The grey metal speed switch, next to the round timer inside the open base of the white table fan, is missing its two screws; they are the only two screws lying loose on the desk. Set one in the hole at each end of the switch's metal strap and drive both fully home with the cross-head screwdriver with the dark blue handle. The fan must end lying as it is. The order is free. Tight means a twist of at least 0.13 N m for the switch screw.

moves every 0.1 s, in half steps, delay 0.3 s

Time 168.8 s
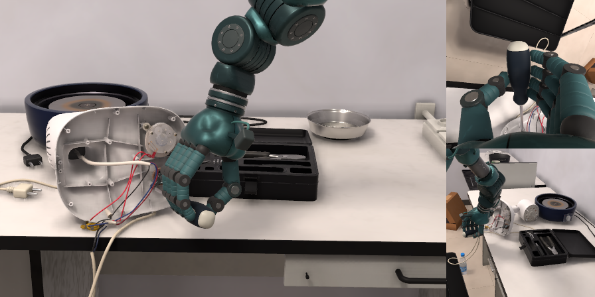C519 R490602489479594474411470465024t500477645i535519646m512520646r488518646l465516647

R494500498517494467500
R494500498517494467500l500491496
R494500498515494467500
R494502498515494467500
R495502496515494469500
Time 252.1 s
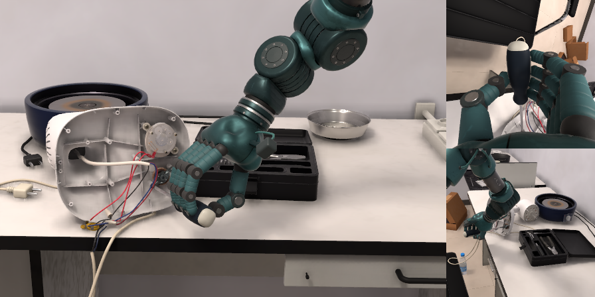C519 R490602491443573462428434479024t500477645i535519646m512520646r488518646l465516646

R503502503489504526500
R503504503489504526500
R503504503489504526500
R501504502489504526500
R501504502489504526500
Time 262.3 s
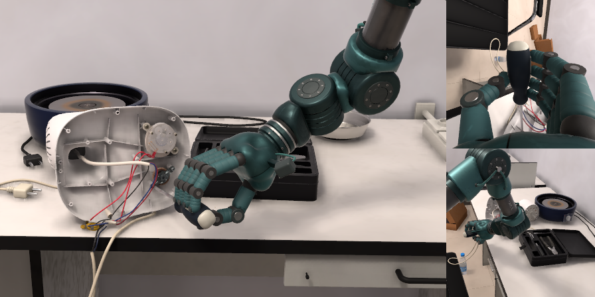C519 R491603491424549457449414491024t500477645i535519646m512520646r488518646l465516646

R501504502487504523500
R501504502489504524500
R501504502489504524500
R501502502493504517500
hold
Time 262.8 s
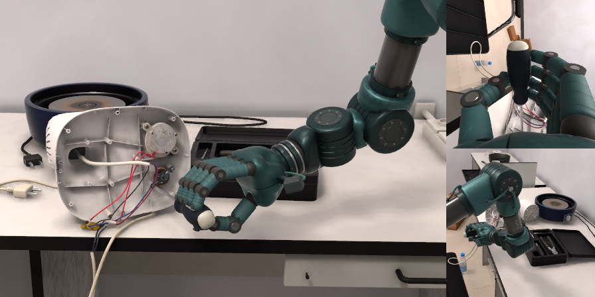C519 R491604491415528456468405502024t500477645i535519646m512520646r488518646l465516646

hold
hold
R500500500
R501500496
hold
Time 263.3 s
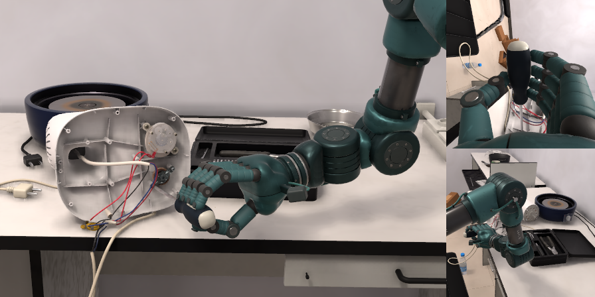C519 R491604491412521457474403505024t500477645i535519646m512520646r488518646l465516646

R501498496501500498500
R501498498506498487500
R498496499511494476500m500486495r500489496l500491497
R498494499515494469500
R496492499515494467500
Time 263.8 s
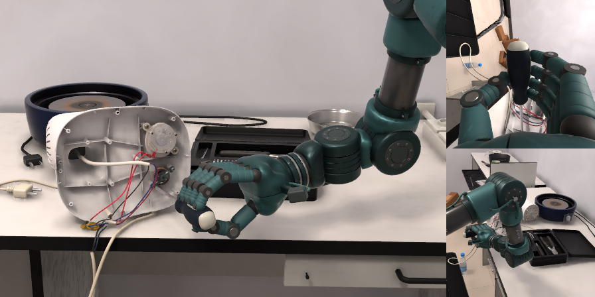C519 R491604490413525457471404503024t500477645i535519646m512520646r488518646l465516646

R496492499515494467500
R496494499515494467500
R498496499515496467500
R496494499515496467500
R496494499515494467500
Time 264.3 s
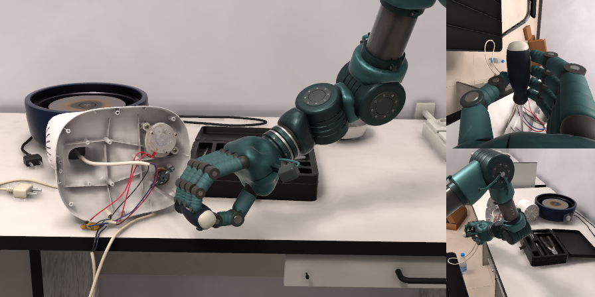C519 R491603490429556458443419488024t500477645i535519646m512520646r488518646l465516646

R496494499515494467500
R496496499515494467500
R494496498515494467500
R494496498515496469500
R494496498517496467500
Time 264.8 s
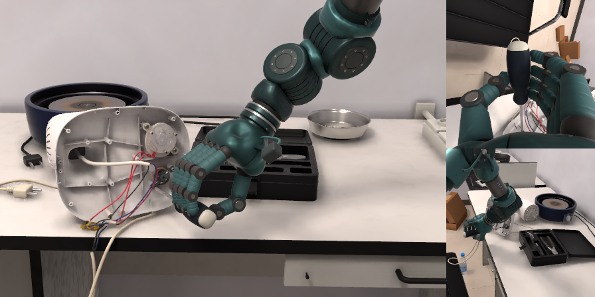C519 R491602490448577463425438477024t500477645i535519646m512520646r488518646l465516646

R495498496517494467500
R494496498515494467500
R494498498515494467500
R494498498515494467500
R495498496515494467500
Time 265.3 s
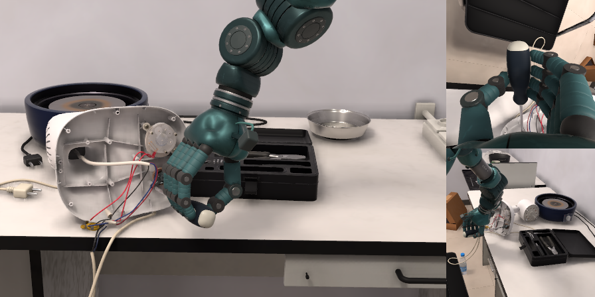C519 R490602490474593473412466466024t500477645i535519646m512520646r488518646l465516646

R493498496515494467500
R493500496515494467500
R495502496517496467500
R495502496517496467500
R492502498515494467500
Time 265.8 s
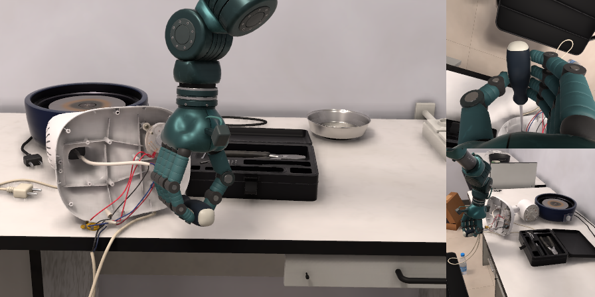C519 R489601489504599485409497459024t500477645i535518646m512520646r488518646l465516646

R492502498515494467500
R495504496515494469500
R497502497510496480500
hold
hold
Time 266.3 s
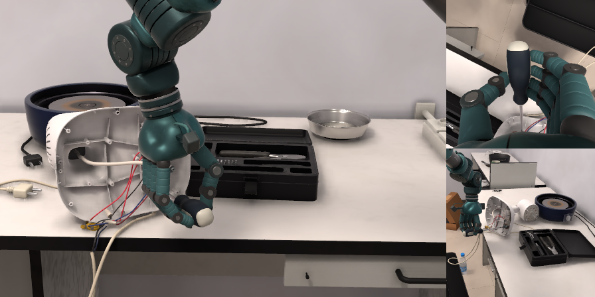C519 R488602489533594500415530457024t500477645i535518646m512520646r488518646l465516646

hold
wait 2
R499500502
hold
R499500502
R499500502
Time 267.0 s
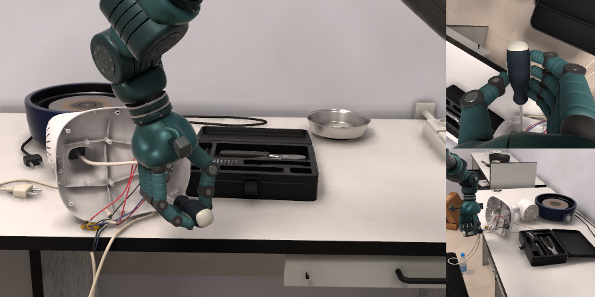C519 R488602489535594501415532457024t500477645i535518646m512520646r488518646l465516646

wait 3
R499498502
R499498504
R499500504495502509500
R501500504491502518500
R505498505490504522500
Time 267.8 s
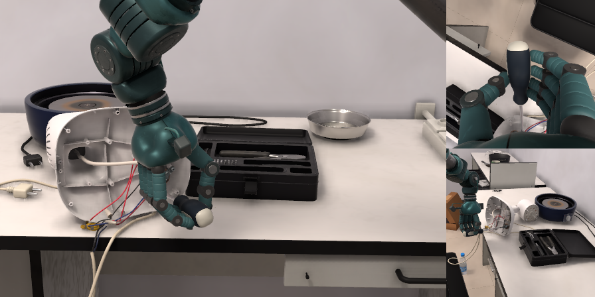C519 R488602490535594501415532457024t500477645i535518646m512520646r488518646l465516646

R503498505489504524500
R503498505489504526500
R503498505489504526500
R503498505489504526500
R503500505489504526500
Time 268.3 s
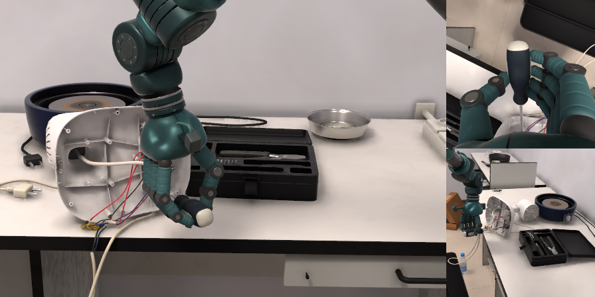C519 R488602490520598493411515458024t500477645i535519646m512520646r488518646l465516646

R505500505489504526500
R503500505489504526500
R503500503487504525500
R503498503487504525500
R505500505489504526500
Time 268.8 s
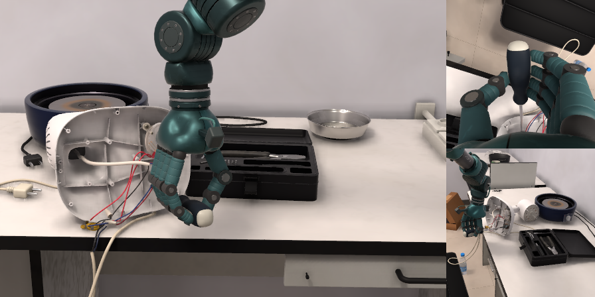C519 R489602490496598483409490461024t500477645i535519646m512520646r488518646l465516646

R505500505489504524500
R503500503489504524500
R503502503489504526500
R503502503489504526500
R505502505487504525500
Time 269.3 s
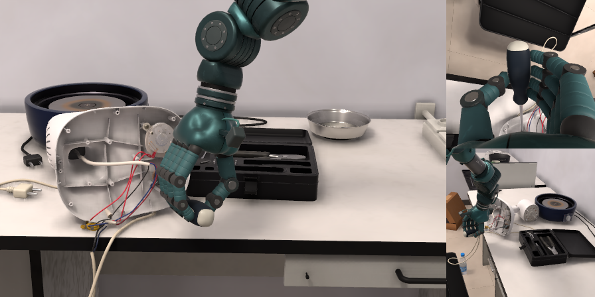C519 R489602490475593474412467466024t500477645i535519646m512520646r488518646l465516646

R503502503487504525500
R503502503489504526500
R503502503489504524500
R505502504489504524500
R503502503489504526500
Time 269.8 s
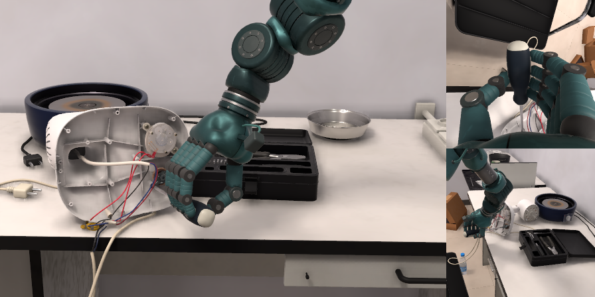C519 R490602491457584467419448473024t500477645i535519646m512520646r488518646l465516646

R503504503489504526500
R503504503489504526500
R503504503489504524500
R501502502489504524500
R503504503489504526500
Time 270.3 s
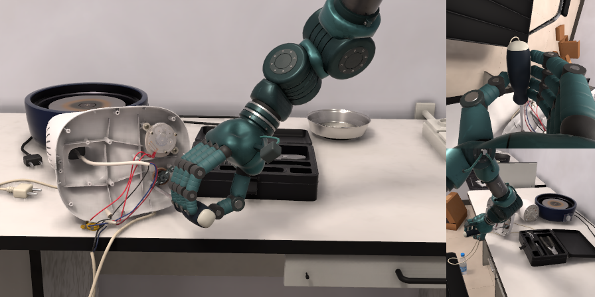C519 R491603491438568461433428482024t500477645i535519646m512520646r488518646l465516646

R503504503489504526500
R501504502489504526500
R501504502489504524500
R501504502487504523500
R501504502489504526500
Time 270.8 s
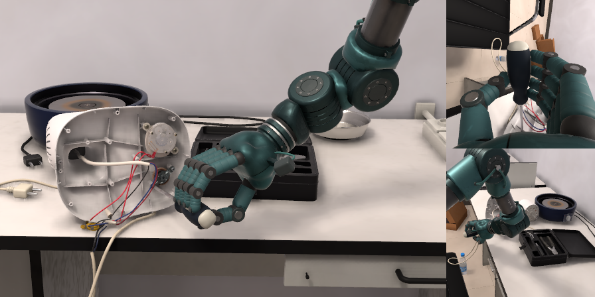C519 R491603491425551458447415490024t500477645i535519646m512520646r488518646l465516646

R501504502489504526500
R501506502489504526500
R501504502489504524500
hold
hold
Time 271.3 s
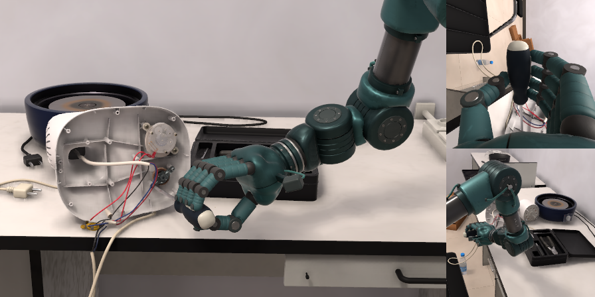C519 R491603491415530456466406501024t500477645i535519646m512520646r488518646l465516646

hold
R499502502499500502500
hold
hold
hold
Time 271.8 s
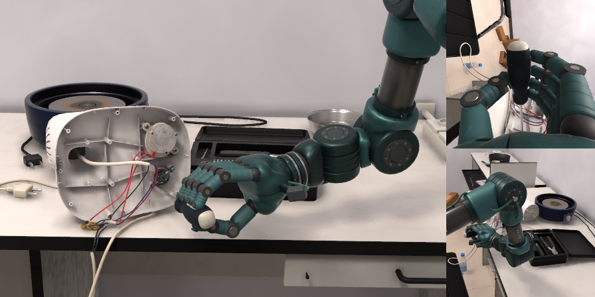C519 R491604491413521457474404505024t500477645i535519646m512520646r488518646l465516646

R500500500
R501498496
Rm500485494r500490497
R501500496501500498500
R501498498506498487500
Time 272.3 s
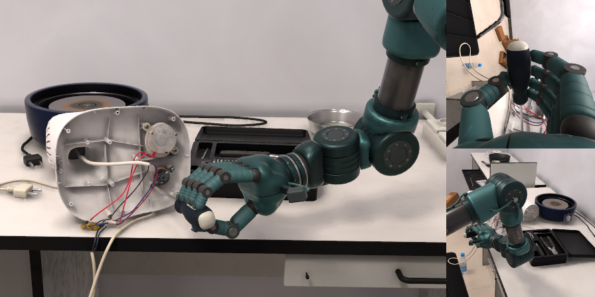C519 R491604491412521457474403505024t500477645i535519646m512520646r488518646l465516646

R498496499511496476500
R498494499515494469500
R498494499515494467500
R498492499515494467500
R496494499515494467500
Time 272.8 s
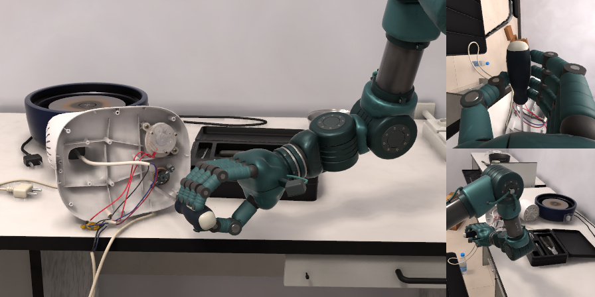C519 R491603490417536456461408498024t500477645i535518646m512519646r488518646l465516646

R496494499515496467500
R496494499515496467500
R496494499515494467500
R496496499515494469500
R494496498515494469500
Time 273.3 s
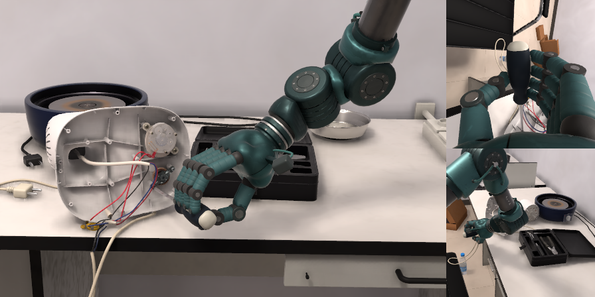C519 R491603490437566460434427483024t500477645i535518646m512519646r488518646l465516646

R494496498515494467500
R494496498515494467500
R494496498515496467500
R495496496517496467500
R494496498517494467500
